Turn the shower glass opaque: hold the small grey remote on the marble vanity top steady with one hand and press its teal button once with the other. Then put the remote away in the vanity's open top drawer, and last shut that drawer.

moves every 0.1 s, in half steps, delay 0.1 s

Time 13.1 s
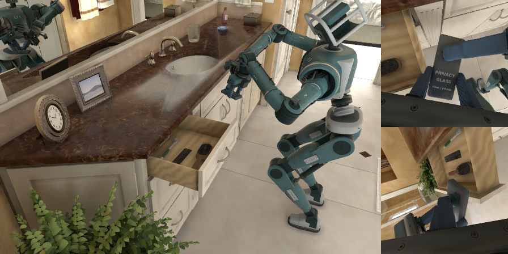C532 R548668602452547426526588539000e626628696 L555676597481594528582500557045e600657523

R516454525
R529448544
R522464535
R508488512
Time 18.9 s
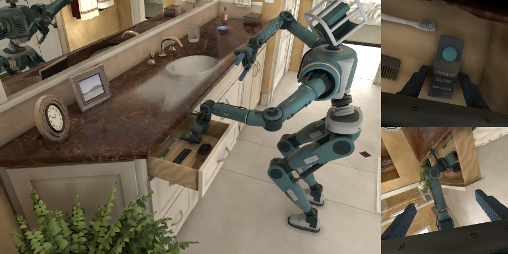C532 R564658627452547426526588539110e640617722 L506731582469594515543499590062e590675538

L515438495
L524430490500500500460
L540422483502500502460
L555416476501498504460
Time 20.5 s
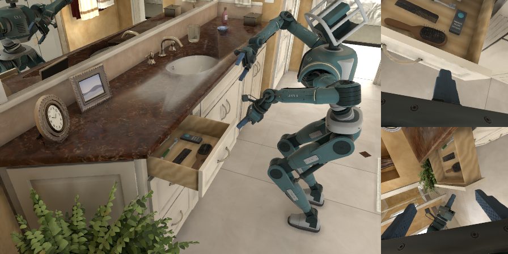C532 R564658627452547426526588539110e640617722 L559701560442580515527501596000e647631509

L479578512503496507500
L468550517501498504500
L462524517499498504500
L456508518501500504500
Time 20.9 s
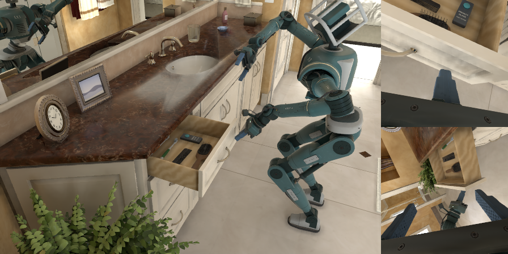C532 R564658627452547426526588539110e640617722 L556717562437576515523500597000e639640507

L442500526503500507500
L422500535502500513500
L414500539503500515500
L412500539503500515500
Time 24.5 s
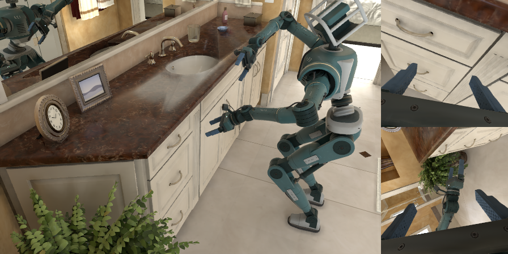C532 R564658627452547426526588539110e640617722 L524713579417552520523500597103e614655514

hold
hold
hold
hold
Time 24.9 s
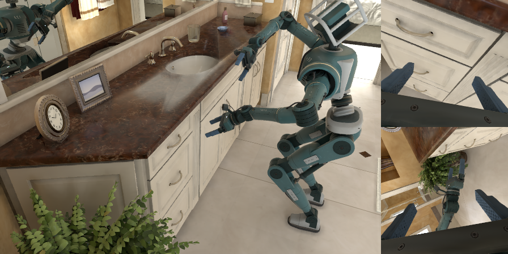C532 R564658627452547426526588539110e640617722 L524713579417553520523500597110e614655514

hold
hold
hold
hold
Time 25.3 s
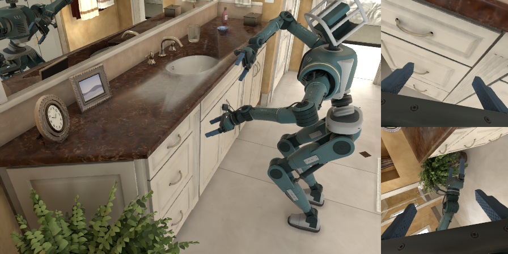C532 R564658627452547426526588539110e640617722 L524713579417552520523500597110e614655514

done
